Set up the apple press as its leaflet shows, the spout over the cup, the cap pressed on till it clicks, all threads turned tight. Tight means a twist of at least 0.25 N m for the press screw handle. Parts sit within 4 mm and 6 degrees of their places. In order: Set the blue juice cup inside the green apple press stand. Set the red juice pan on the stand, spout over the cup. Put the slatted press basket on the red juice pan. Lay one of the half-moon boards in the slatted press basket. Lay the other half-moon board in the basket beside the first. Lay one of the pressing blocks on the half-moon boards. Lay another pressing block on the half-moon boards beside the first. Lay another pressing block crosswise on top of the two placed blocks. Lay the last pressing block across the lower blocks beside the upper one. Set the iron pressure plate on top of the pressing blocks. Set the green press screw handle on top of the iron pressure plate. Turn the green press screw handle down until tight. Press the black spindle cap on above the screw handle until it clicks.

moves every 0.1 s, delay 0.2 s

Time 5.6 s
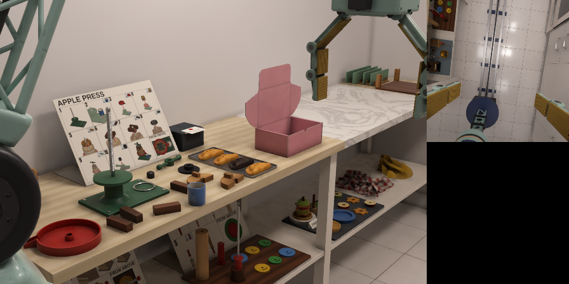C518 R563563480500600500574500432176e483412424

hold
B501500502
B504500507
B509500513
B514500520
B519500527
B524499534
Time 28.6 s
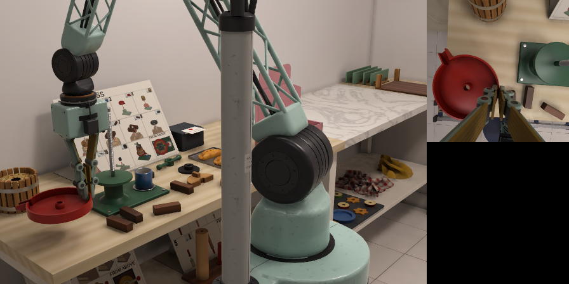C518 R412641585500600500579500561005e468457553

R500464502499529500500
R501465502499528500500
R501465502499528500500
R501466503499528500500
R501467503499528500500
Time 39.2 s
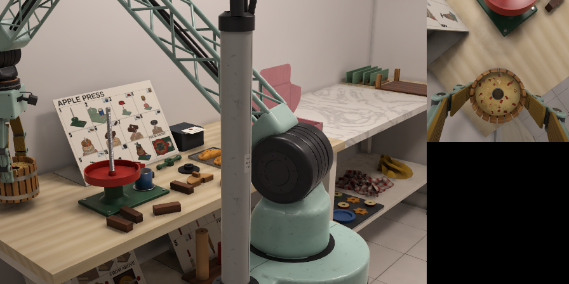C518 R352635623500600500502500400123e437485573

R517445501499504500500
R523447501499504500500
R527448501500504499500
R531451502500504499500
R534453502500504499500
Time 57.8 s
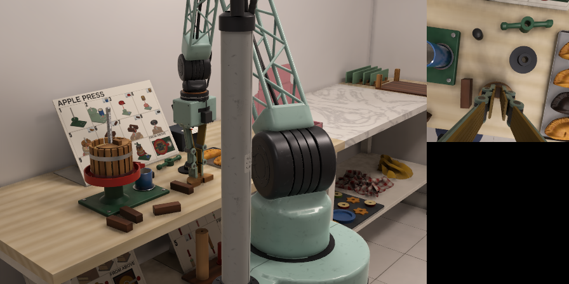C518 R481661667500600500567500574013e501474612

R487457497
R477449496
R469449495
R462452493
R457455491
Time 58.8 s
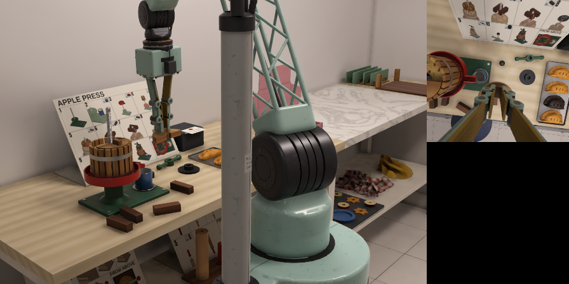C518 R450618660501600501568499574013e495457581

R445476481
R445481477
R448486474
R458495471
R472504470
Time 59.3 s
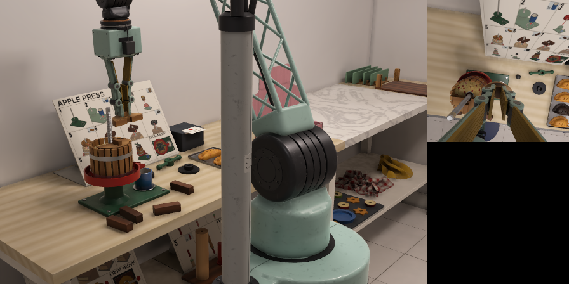C518 R421605650501600501568498574013e484457573

R488513471
R501518473
R508516480
R508510488
R505504495
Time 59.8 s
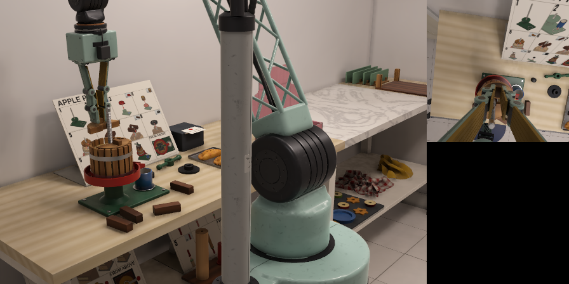C518 R413610634500600501567499574013e482456567

R501502499
hold
hold
R502503498
R504507496
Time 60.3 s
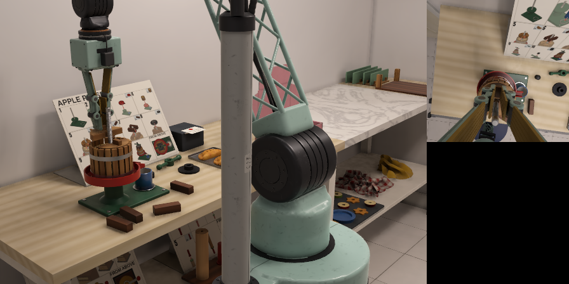C518 R414611633500600500567500574013e482456567

R503510497
R502511499
R501512500
R500511500
R500509500
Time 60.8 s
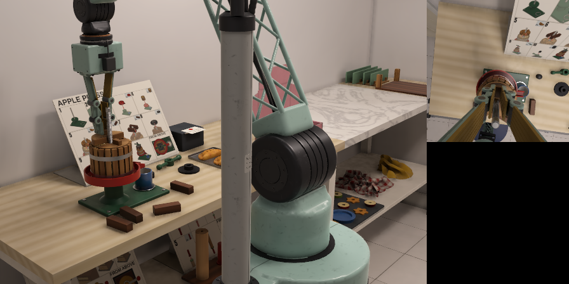C518 R416616632500600500567500574013e481457569

R500506500
R500503500
hold
hold
R500500500
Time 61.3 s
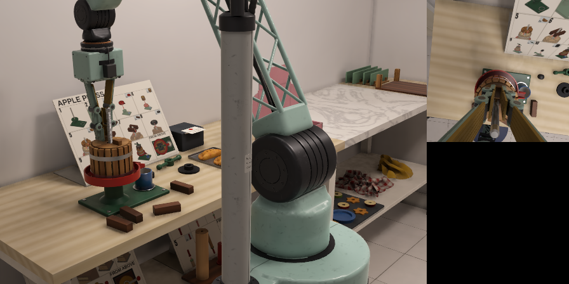C518 R416619632500600500567500574013e480458570

hold
hold
hold
R500500500500500500515
hold
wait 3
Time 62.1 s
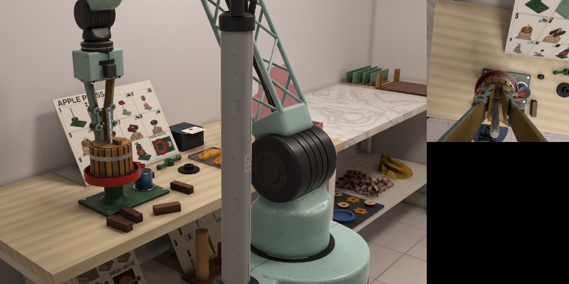C518 R416619632500600500567500574028e480458570

hold
R500497500
R500491500
R500479500500502500500
R502464500500506500500
R505451501500511500540
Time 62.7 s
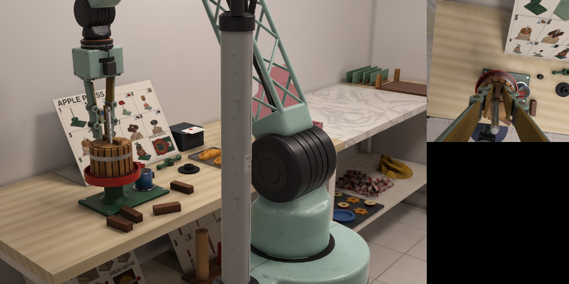C518 R416615632500600500568500573028e482456568

R510443503500516499540
R516445505499519499540
R524457507499518499540
R532474510499517499540
R538494513499518499540
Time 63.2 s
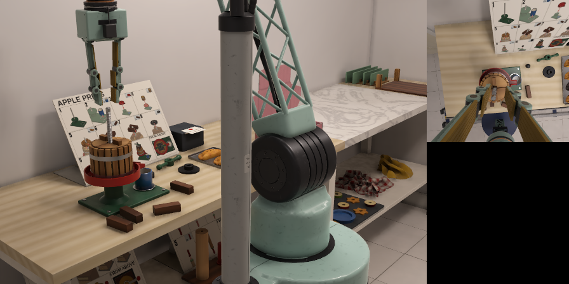C518 R423588634500600501586500551053e495449558

R544512514499520499534
R546529514500523499500
R545541513500525499500
R541549512501526498500
R538552511501526498500
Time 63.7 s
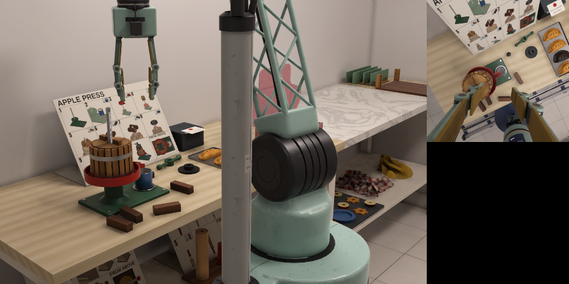C518 R445596641499600499599502513084e504448561

R534554510501525498500
R532556510501524499500
R528557508501524499500
R525558507502523499500
R521560506502521498500
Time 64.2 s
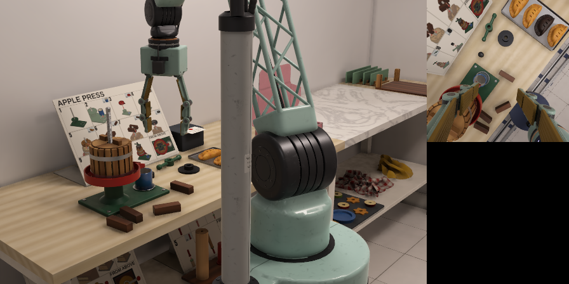C518 R463625647499600498594501467100e502454578

R517557504502518498500
R512550503501514499500
R507539502501510500500
R503527501
R501515500502501499500
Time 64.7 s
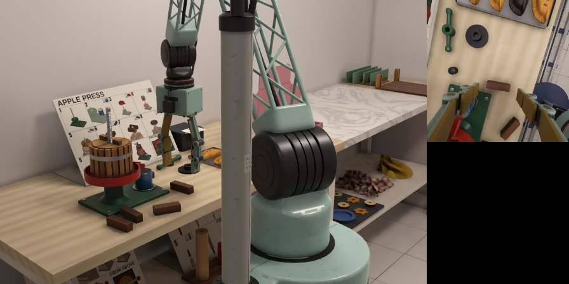C518 R471653649499600499580500439100e497466598

R501506500
hold
hold
hold
R500505499
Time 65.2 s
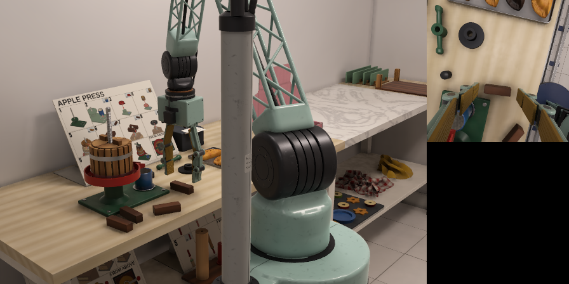C518 R471657649500600500579500439100e495468600

R500510499
R499516500
R500518500
R500516500
R500510500500500501460
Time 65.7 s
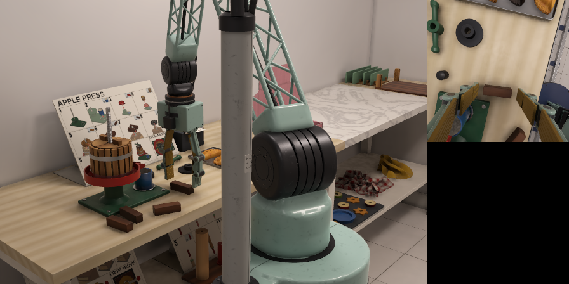C518 R471663649500600500579500439100e493471604

R500504500500500501460
R500501500500500500460
R500500500500500500460
R500500500500500500460
R500500500500500500490
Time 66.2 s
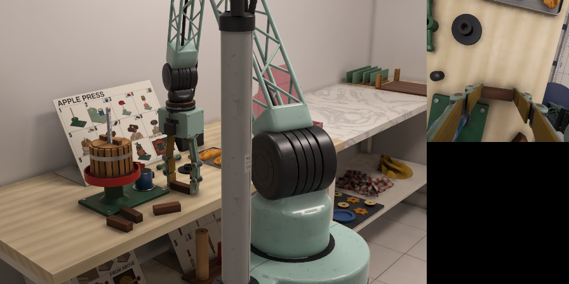C518 R471666649500600500579500439077e492473606

R500499500500500500490
R500493500500500500490
R498485500
R494470499
R489458498500501500500
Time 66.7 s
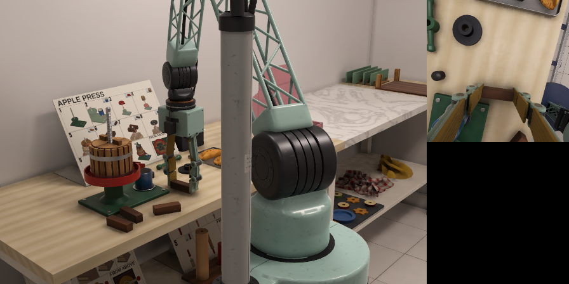C518 R471663649500600500579500439077e493471604

R482449495500502500500
R475448494499502500500
R470449492499502499500
R466451491499502500500
R461454489498502500500
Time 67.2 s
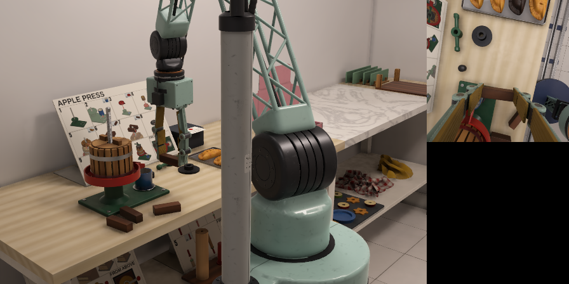C518 R460637646500600501577501436077e496458583

R458457488498502501500
R455463486498502501500
R456467484499502501500
R459478483
R466488483
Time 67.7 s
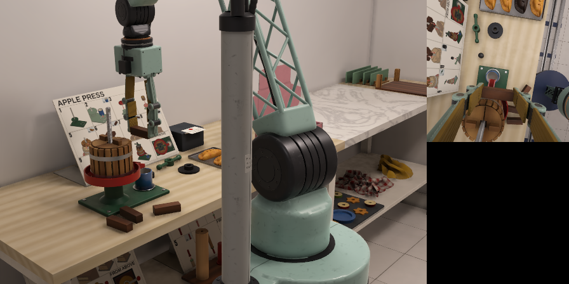C518 R436613638502600501574500433077e493453568

R476498488498501502500
R486503491
R494504496499500502500
hold
hold
